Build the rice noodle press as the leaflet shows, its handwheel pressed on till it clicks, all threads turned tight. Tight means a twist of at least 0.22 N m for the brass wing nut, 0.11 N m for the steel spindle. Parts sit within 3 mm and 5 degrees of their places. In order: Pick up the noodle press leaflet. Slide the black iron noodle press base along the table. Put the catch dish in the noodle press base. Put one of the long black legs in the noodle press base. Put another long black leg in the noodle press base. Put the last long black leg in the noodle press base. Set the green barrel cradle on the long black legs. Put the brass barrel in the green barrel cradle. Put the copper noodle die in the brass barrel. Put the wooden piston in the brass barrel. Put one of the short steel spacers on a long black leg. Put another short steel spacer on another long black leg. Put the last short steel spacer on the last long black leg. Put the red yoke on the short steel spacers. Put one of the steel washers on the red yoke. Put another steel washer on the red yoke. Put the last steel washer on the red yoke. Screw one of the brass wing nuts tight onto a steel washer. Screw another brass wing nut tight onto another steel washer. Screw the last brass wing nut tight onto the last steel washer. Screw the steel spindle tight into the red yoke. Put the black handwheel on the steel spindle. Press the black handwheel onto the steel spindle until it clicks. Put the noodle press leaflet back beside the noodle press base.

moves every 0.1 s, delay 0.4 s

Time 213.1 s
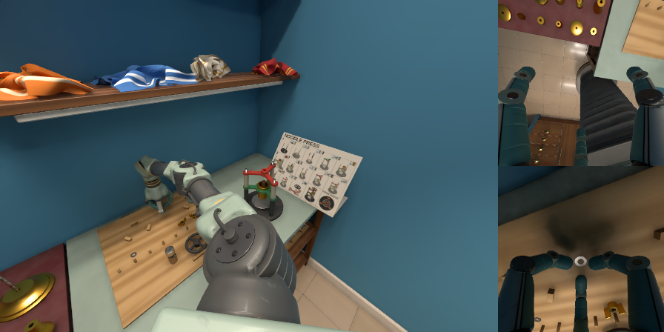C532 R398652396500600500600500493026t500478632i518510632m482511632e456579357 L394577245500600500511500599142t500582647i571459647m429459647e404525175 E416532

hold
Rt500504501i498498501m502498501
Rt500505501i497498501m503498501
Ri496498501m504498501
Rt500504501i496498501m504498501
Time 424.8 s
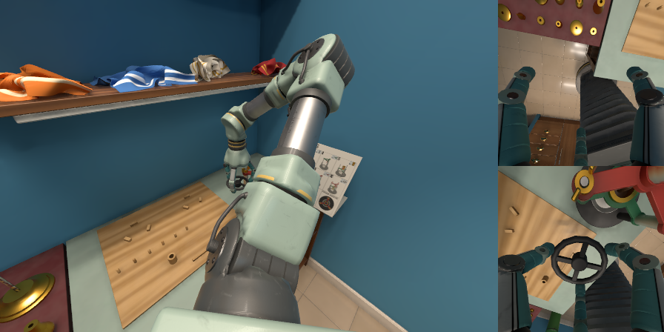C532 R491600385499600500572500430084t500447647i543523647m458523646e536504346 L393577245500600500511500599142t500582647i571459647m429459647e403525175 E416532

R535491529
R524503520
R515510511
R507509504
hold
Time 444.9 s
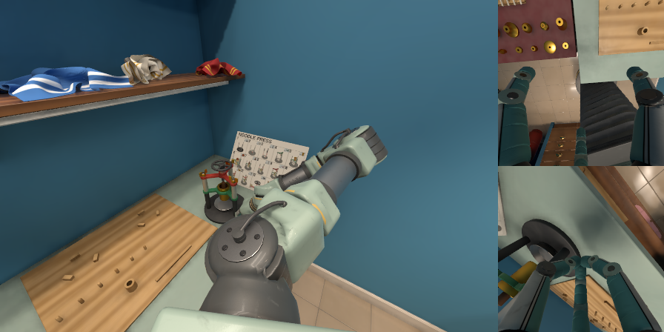C532 R493643376466585539463526411000t500492647i506503647m493503647e569550341 L393577245500600500511500599142t500582647i571459647m429459647e403525176 E416532

hold
hold
hold
R495500506
R490503513
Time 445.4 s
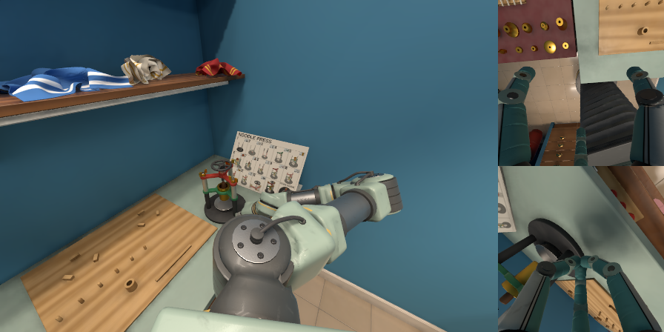C532 R493646379460579546461531413000t500492647i506503647m493503647e577570330 L393577245500600500511500599142t500582647i571459647m429459647e403525176 E416532

R484506519
R484506520
R487504517
R490500512
R491498510t500508496i487493492m512492492
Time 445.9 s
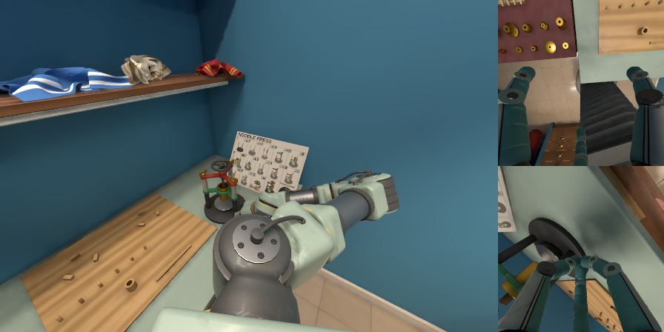C532 R491647381460579546461531413000t500492647i506503647m493503647e575571332 L393577245500600500511500599142t500582647i571459647m429459647e403525176 E416532

R489497512t500520486i472483475m527481476
R487495513t500530476i461476456m538475457
R485492515t500530475i460475453m538473455
R484490516t500528477
R481487517t500526479i459475453m536472457
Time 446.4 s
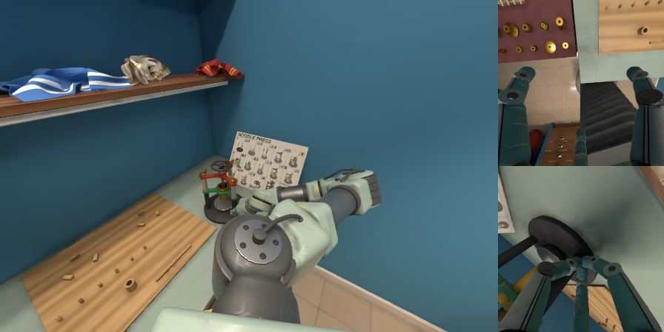C532 R487649386460580546461530413000t500494645i506505647m494506647e570573338 L393577245500600500511500599142t500582647i571459647m429459647e402525177 E416532

R479485518
R477484519i458474453m536470457
R474485521e484496517
R470487523504497504500i458473452e483497518
R467489524504496504500e480501519
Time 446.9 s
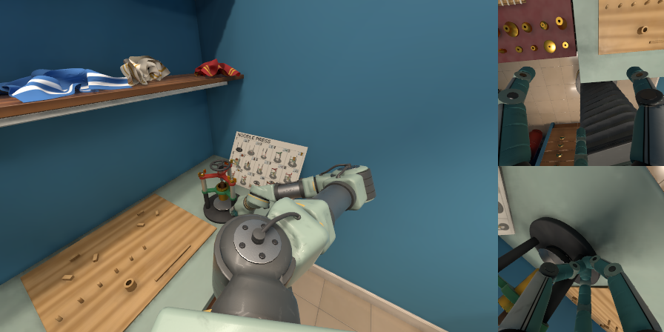C532 R485648389462581545461529413000t500501641i506506647m498510645e567571341 L392576246500600500511500599142t500582647i571459647m429459647e401525177 E416532

R464490526t500523481
R469493523503497502500i456474450
R476496516501497502500i455480452m526470463
R478494512501497502500t500513490i470497473m508476483
R478493510501497502500t500511492i472498475m504477486
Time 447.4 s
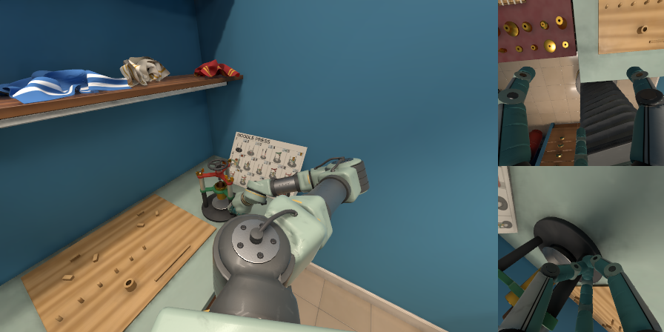C532 R481646393461581544462530413000t500503640i508505648m502512644e563568346 L392576246500600500511500599142t500582647i571459647m429459647e401525178 E416532

R475493512t500510492i469498472m504476486
R472494514500498502500i466498468
R470494516499498501500
R468494519499498501500t500507493
R468495517t500503497i470502474m497481492
